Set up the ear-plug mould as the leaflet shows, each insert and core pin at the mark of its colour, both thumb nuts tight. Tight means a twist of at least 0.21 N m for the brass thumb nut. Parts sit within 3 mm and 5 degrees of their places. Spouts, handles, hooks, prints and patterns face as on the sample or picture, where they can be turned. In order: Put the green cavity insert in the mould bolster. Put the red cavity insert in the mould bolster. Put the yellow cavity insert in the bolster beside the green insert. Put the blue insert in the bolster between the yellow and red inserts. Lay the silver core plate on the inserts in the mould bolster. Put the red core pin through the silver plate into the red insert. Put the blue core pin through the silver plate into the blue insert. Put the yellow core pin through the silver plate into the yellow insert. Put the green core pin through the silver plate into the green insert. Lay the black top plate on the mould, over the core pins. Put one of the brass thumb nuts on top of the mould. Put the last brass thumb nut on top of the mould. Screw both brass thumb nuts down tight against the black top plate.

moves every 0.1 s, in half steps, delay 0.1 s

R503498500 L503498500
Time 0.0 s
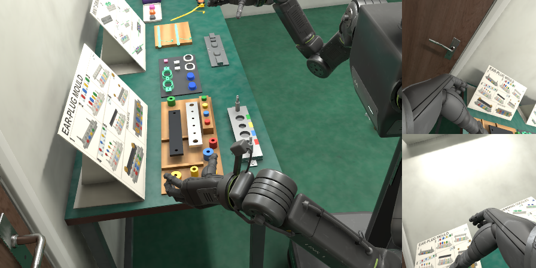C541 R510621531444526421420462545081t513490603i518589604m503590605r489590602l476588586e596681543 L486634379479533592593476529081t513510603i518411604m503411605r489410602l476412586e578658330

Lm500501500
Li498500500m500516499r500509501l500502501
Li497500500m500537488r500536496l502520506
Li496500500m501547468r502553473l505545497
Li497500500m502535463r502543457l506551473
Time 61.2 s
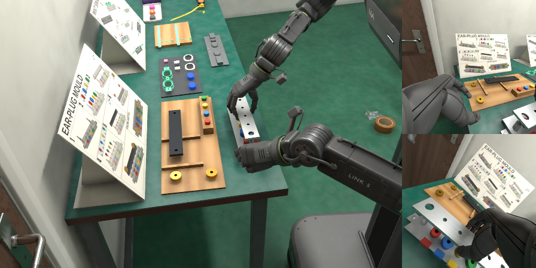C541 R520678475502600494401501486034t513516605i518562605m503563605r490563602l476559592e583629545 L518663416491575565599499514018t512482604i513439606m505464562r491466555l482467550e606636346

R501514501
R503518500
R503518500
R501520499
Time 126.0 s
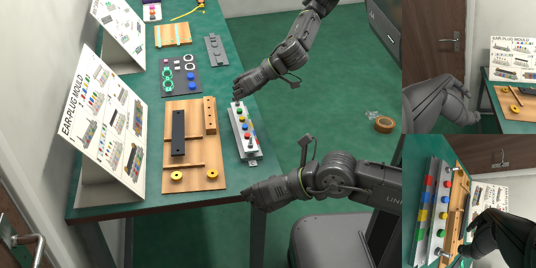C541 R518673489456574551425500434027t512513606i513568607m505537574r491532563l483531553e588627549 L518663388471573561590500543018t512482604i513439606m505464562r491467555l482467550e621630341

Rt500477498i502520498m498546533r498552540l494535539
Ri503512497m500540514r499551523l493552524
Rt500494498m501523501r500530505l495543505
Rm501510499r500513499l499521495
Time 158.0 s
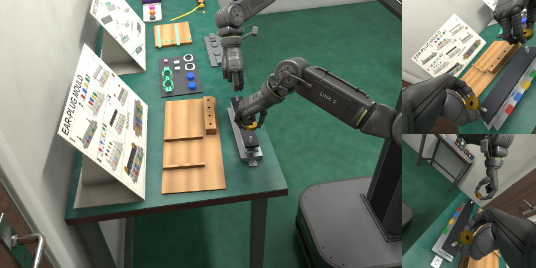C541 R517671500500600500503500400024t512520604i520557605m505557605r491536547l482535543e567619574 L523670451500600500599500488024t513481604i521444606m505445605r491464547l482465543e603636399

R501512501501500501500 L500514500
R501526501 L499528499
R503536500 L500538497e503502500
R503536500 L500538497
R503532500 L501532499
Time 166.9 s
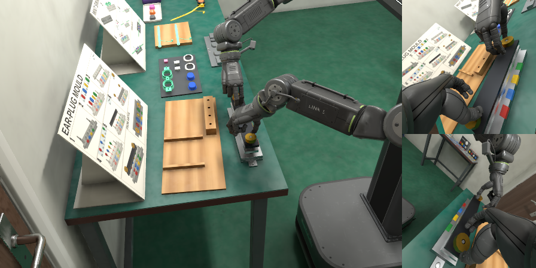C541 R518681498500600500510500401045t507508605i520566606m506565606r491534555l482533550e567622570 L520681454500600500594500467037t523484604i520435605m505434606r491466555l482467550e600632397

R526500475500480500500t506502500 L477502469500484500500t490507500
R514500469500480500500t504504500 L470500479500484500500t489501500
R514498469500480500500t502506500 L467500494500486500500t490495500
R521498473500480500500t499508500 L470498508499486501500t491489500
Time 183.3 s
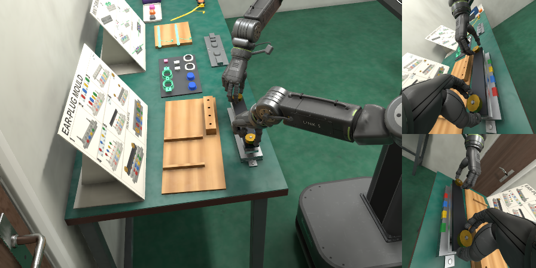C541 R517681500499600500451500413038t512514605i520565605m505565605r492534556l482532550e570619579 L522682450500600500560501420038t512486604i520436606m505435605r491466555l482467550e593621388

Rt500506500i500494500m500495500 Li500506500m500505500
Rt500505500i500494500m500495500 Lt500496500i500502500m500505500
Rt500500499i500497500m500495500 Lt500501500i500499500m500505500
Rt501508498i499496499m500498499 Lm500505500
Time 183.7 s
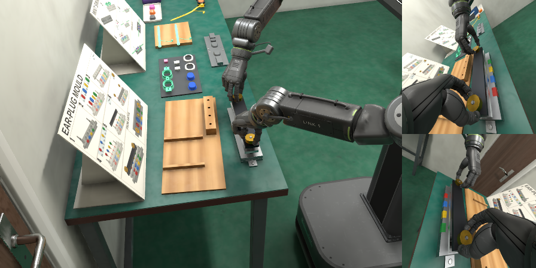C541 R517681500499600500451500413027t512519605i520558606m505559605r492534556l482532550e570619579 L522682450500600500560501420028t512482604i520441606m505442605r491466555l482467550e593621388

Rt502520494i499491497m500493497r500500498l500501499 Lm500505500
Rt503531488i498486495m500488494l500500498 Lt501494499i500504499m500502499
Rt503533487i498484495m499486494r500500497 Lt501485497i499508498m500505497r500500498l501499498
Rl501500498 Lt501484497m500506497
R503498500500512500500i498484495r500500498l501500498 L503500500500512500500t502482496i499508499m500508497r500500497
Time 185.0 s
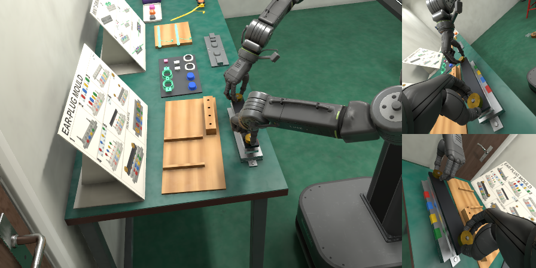C541 R517681500500600500420500439023t508521604i521555605m504558605r492534549l482533544e576626577 L521682450499600500523500403021t512477603i518441605m505447605r492466549l482465544e586619392

Lt501474489
L509498503
R501498501500504500500t511531487r500501499l500501499 L509498503500504500500t504475490r500499499
R501498501500526500500 L507498504500526500500
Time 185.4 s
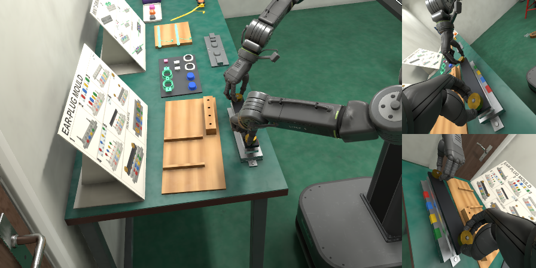C541 R517681500500600500420500440023t509521604i521556605m504558605r491535548l482534543e576626577 L521682450499600500522500402020t510476603i518441605m506447604r492465548l482465543e586619392

R501498501501548501500 L507498504499544499500
R501498501500544503500 L509498505499542499500
R500496503500528503500 Lt509479492i499518494m499510495r500499500
Rt511532487i497485495r500501500
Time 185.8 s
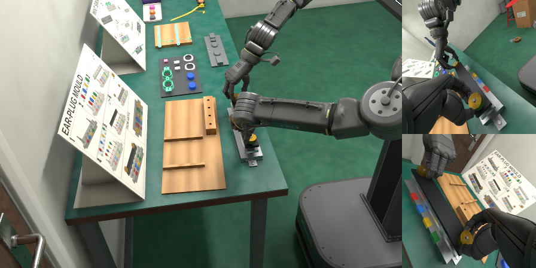C541 R517681500500600500409500458023t509521604i521556605m504558604r492535547l482535543e579630574 L520682451499600500502500400008t505468601i518444604m505452603r492464547l482465543e583618395

Lt510478491i500518495m499511496
Rt512532486 L514498497
hold
R501498501500512500500 Lt511479490i498520493m500509496
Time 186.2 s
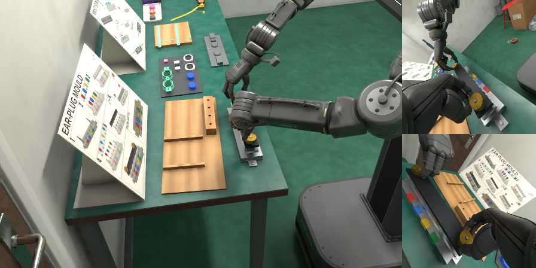C541 R517681500499600500408499460023t510521604i522556605m504557604r492536547l482535543e580631574 L520682451499600500501500400003t504465600i520444606m505456602r492464547l482465543e582618396

R501498501500530500500
R503498500500536500500t512532486i496484494m500487495 L517500497500502497500t511479490i497521493
R503496500501528501500 Li496520493m497510495
Re494502489 Lt510480490i496520493
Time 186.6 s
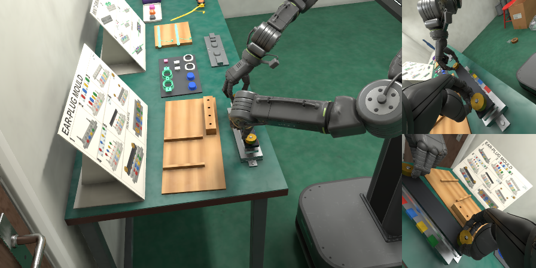C541 R517681500500600500403500474023t510521604i522556605m505557604r492536547l482535543e581633571 L519681452499600501501501400000t506463600i521446606m507457603r492464547l482465543e582618396

Lt510479490i496521492
R503498500t514533486 Lm498511494
hold
Rt510526491i497486496m500491497 L515504490499502499500t509485492
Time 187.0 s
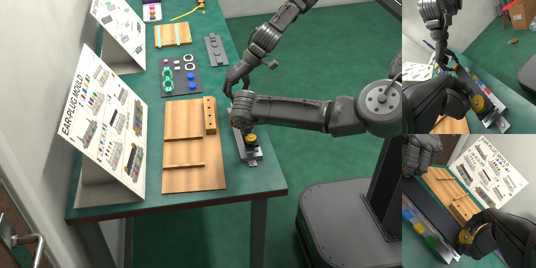C541 R517681501499600500403499476023t513521604i521558605m505556604r492536547l482535543e580633571 L521681452499600501501501400000t504458598i522449606m502455604r492464547l482465543e583618395

Rt502508498i499494499m500498499 Lt510495498i496511496m503507496r500501501l500500501
Rt497499500i500499500m500501500 Lt508513504i498498499m503495499r500503503l501502503
Rt498498500i500500499m500502500 Lt506526506i500489500m502484501r500502507l501502506
Rt499498500i500501500m500503500 Lt508531507i500488500m501484501
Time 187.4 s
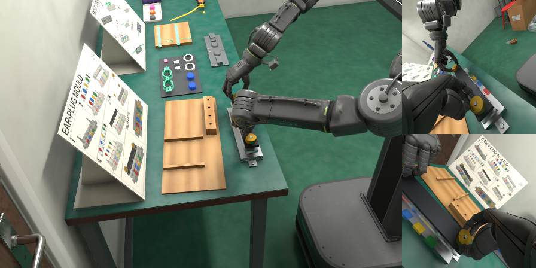C541 R517681501499600500403499477027t510519605i522558606m505558605r492536547l482535543e580633571 L521681452499600501500501400000t504458597i521444605m504447605r492466551l482467546e582618396

Rt500498500i500502500m500503500 Lt510536507i499489500m501488501r500500504
Rt501494499i500505500m500506500r500499501l500500501 Lt512535505i499495500
Rt502494500i499506500m501507501r500500503l501498502 Lt516531502i499499499r500500501l500500501
Rt502497500i499504500r500499503l500499504 Lt506508501i500501500r500500501
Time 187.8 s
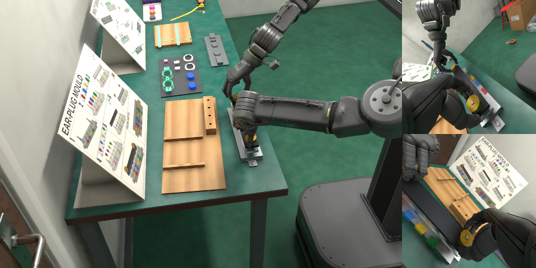C541 R517681500499600500403499477037t510514604i521563605m505564605r492535548l482534544e580633570 L522682450500600500500500400048t515496604i520435605m505436606r492466555l482467549e583618395

Rm500501500r500499506l500499503 Lt499493501
Rt501501500i499500500 Lt497488501
Rr500499504l500500503 Lt496491500
Rm500499500
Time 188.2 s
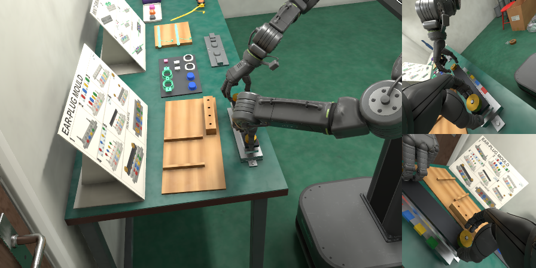C541 R517681500499600500403499477039t512514604i520565605m505565605r492534554l482533547e580633571 L522682451500600500500500400040t514488605i520435606m505436606r492466555l482467550e583618395

Rt501500500 Lt499498500
R501498499500494500500r500500501l500500501
R501498499500468500500 L503498503
R503500500500440500500
R504500501501418499500l501500501
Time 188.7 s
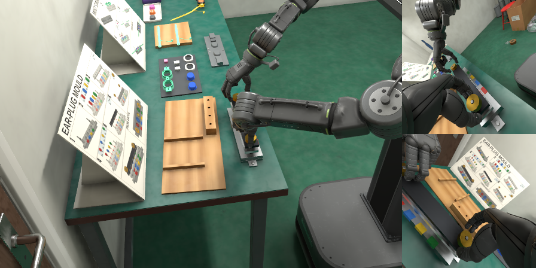C541 R517681500499600501405500467038t513514604i520565605m505565605r492534556l482533549e579631573 L522682451500600500500500400039t513487605i520435606m505436606r492466555l482467550e583618395

R504500501501410499500
R504498501499406499500
R503498503499412499500
R500496503497438500500
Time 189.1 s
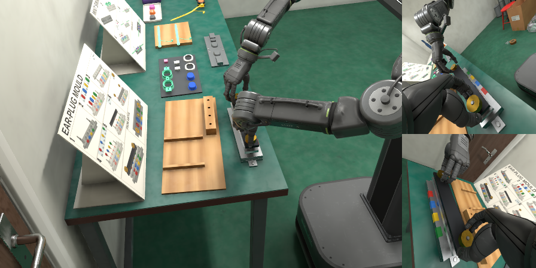C541 R518681500500600501434501425038t513514604i520565605m505565605r492534556l482533550e572621579 L522682451500600500500500400039t513487605i520435606m505436606r492466555l482467550e583618395

R500496503499466501500 L503498500
hold
R503498500
hold
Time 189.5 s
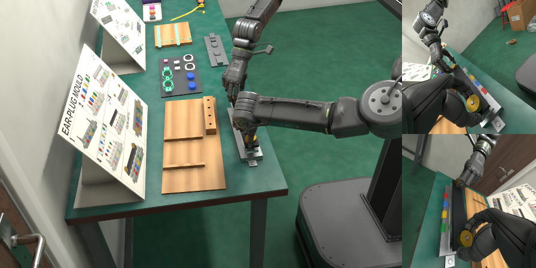C541 R517681500499600501452500412038t513514604i520565605m505565605r492534556l482533550e570618580 L522682451500600500500500400039t513487605i520435606m505436606r492466555l482467550e583618395

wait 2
Rt500502500i500497500m500498500
Rt500505500i500495500m500495500
Ri500494500
Rt500504500i500494500m500495500
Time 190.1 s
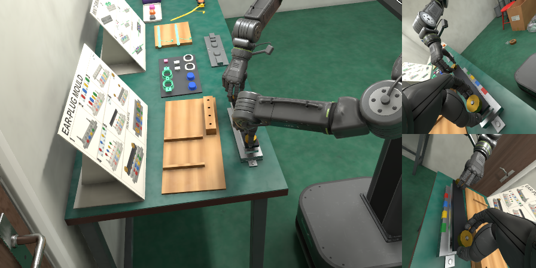C541 R517681500499600501452500412032t513517604i520561605m505561605r492534556l482533550e570618579 L522682451500600500500500400039t513487605i520435606m505436606r492466555l482467550e583618395

Rt500504500i500494500m500495500
Ri500494500m501500500
Rt500505499i499496499m500497499
Rt501518495i498491497m500492497r500500498l500500498
Rt502523493i498489496m499489496
Rr500500497l500500498
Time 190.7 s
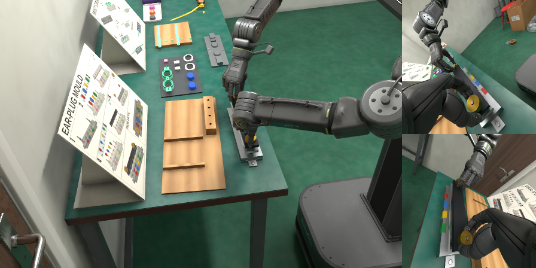C541 R518681500499600501452500412024t513521604i520556605m505559605r492534554l482533548e570618579 L522682451500600500500500400039t513487605i520435606m505436606r492466555l482467550e583618395

R501498501500504500500t502522493i499488496m500488496l500500498
R501498501500524500500r500500498
R501498499500546500500r500500498l501500498
R501498499500562500500
R500498500499566501500t505524492i497488496m499487495r500500498l500500498
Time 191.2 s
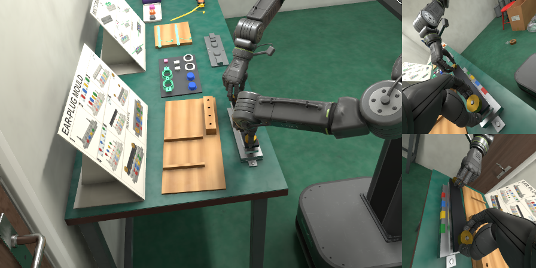C541 R518681500500600501439501421024t510521604i521555605m506559605r492534551l483533546e573622579 L522682451500600500500500400039t513487605i520435606m505436606r492466555l482467550e583618395

R500498500499548501500t508527490i497487496m499485494r500500498
Rt510530488i497485495m499484493r500500498l500500498
Rt513531488m499483493r500501498l500501498
R497498503500504500500t514531487
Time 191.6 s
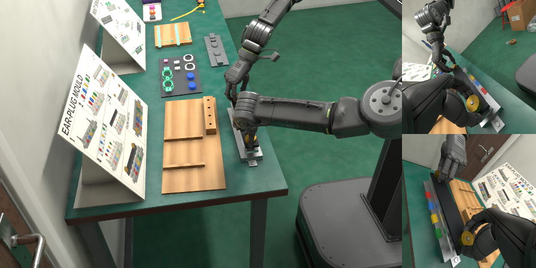C541 R518681500500600500421500439022t506521604i521554605m506559605r492534549l482533544e576626577 L522682451500600500500500400039t513487605i520435606m505436606r492466555l482467550e583618395

Rt515531487
hold
R499498501500512500500t516531487i496486495r499501499l500501500
R499498501500530500500
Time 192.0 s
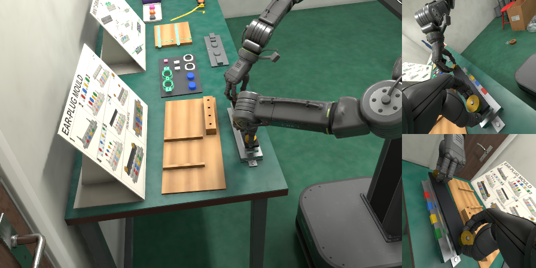C541 R518681500500600500420500440022t507521604i522554605m505559605r492535548l482535543e576626577 L522682451500600500500500400039t513487605i520435606m505436606r492466555l482467550e583618395

R499498501501538501500
R497498503501528501500
R497498509t494521491m500485494r500501499
Rt493508497i497487495m500483493
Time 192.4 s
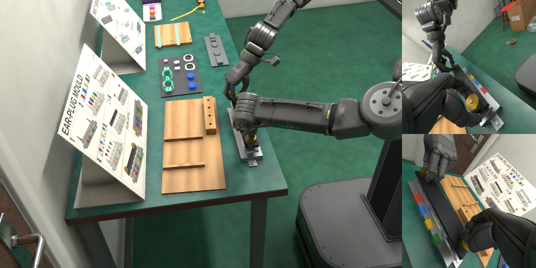C541 R517681498500600500411500454000t523544596i520549604m505554604r491536547l482535543e578629574 L522682450500600501500501400039t513487605i520435606m505436606r492466555l482467550e583618395

Rm499485494
Rt494508497i498485495m499484494
Rt496507497 Lt500502500i500498500m500497500
Rt494498501i499492497m499491496r500500501l500500501 Li500497500
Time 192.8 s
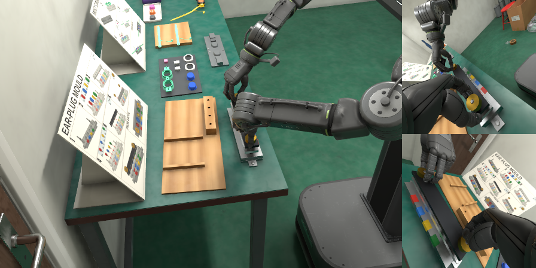C541 R517681499499600500411499454000t522545597i520549605m507553605r491536547l482535543e578629574 L522682450500600500500500400039t513487605i520435606m505435606r492466555l482467550e583618395

Rt491480506i500507500m499504499r500499503l500499502
Rt490468508i500516501m499513500r500498507l501498506
Rt490464508i500517501m500514500r500499504l500499504
Rt492464505i500512500m499511500
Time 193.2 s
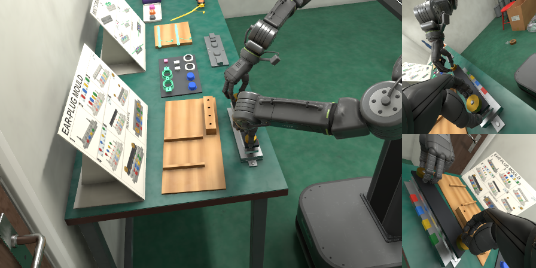C541 R517680500499600500411499455019t517532601i520563606m506564605r491534552l482534548e578629575 L522681451500600500500500400043t513488605i520433605m505433606r492466555l482467550e583618395

Rt492465502m500504500r500500502l500500501
Rt492466500
Rt493468499m500499500
Rt501501500r500500501l500500501
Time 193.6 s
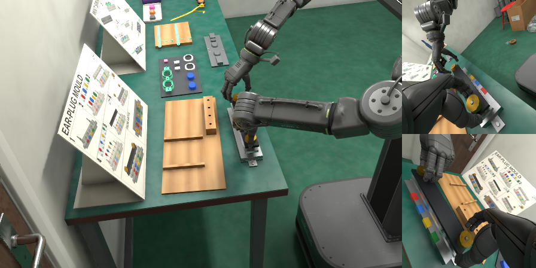C541 R517681500500600501411500455059t509496603i520568605m506568605r491534554l482534549e578629575 L522682451500600500500500400043t513488605i520433605m505433606r492466555l482467550e583619396

Rt503513502i500499500
Rt504515502
Rr500499501
Rt501504500
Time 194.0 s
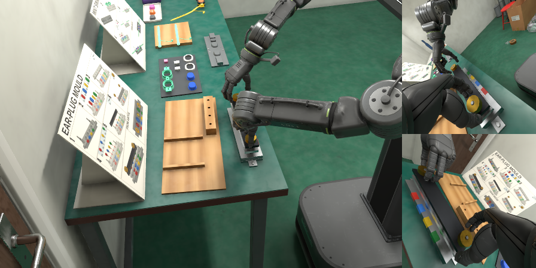C541 R517681500500600501411500454046t512509605i520567605m505568605r492534555l481534549e578629575 L522682451500600500500500400043t513488605i520433605m505433606r492466555l482467550e583618395

hold
Rl501499501
R503494500 L503496500
R503480500499502501500e492490506 L503480500500498500500
R504464504497504500500e492486511 L506464497501496499500
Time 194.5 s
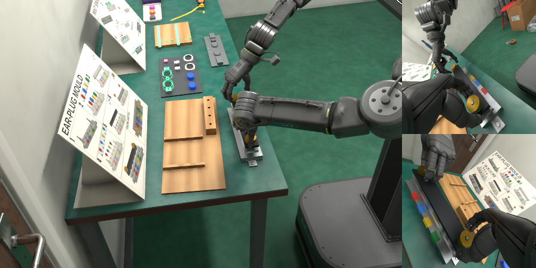C541 R517680500500600500411500455044t513511605i520567605m505568605r492533556l482533550e578629575 L522681451500600500500500400043t513488605i520433605m505433606r492466555l482467550e583618395

R513452512492514500500 L515452490504484499500
R522450524484524502500 L527450484508472497500
R530452532479534502500 L536452480513462496500
R533454535476538502500 L541454475514458494500e555482437
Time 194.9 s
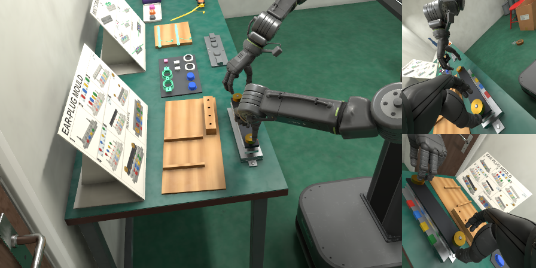C541 R520672503498600493406496466044t513511605i520567605m505568605r492533556l482533550e581627580 L525673449501600504514504401043t513488605i520433605m505433606r492466555l482467550e588616387

R533454535475538500500 L541454475514456494500
R530456535475538500500 L541456475514458494500
R530458535476538502500 L539456477515458495500
R532460533477536500500 L538460478514460494500
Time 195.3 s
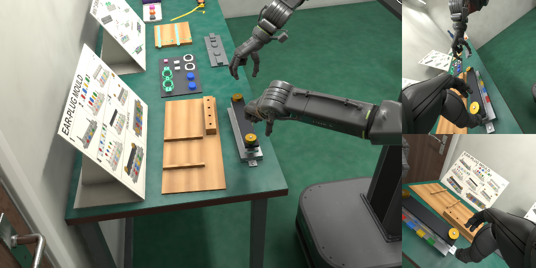C541 R525665508495598479401492488044t513511605i520567605m505568605r492533556l482533550e589627586 L532666445502599513539511408043t513488605i520433605m505433606r492466555l482467550e598612377

R526466528482530502500 L532466481513466496500
R520476522486524500500 L524474487508474497500
R510486513 L515484493
hold
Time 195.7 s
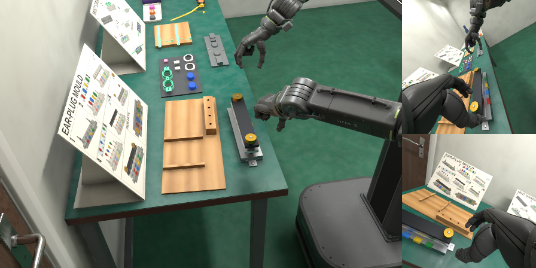C541 R528660512491595471400491504044t513511605i520567605m505568605r492533556l482533550e594627590 L536661442501598518554515417043t513488605i520433605m505433606r492466555l482467550e605609372

L503496500501498499500
hold
hold
hold
L499504501497494500500t500499500i500502500m500502500
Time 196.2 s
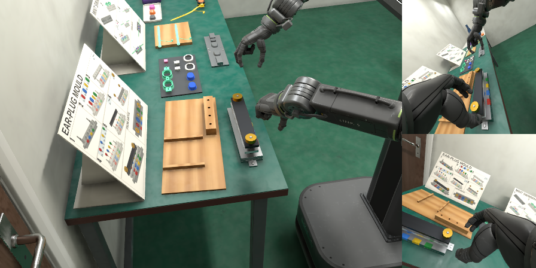C541 R528660512490595471400492505044t513511605i520567605m505568605r492533556l482533550e594627590 L536660442502598519555515418043t513488605i520433605m505433606r492466555l482467550e606609371

L493510504497488500500
L486518512493478499500
L480524515491468497500
L476528519489462497500
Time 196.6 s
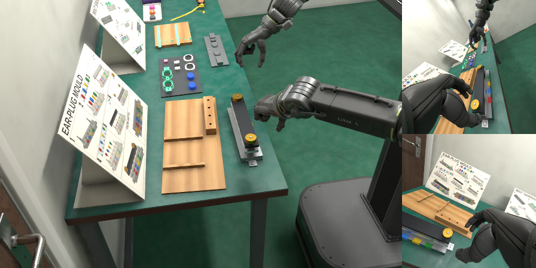C541 R528660512491595471400492505044t513511605i520567605m505568605r492533556l482533550e594627590 L534663443501599516563512424041t513487605i520434606m505434606r492466555l482467550e605610373

L473528519489458497500
L472530520489458497500
L472530520490458499500
L472530520489458500500
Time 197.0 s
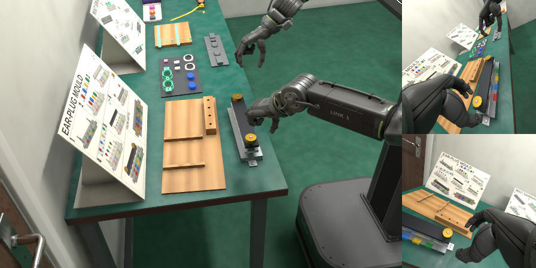C541 R528660512491595471400492505044t513511605i520567605m505568605r492533556l482533550e594627590 L529668446500600510580506440041t513487605i520434606m505434606r492466555l482467550e602616378

L473530519487456499500
L472530517487456499500
L475530517489458497500
L480536515492470500500
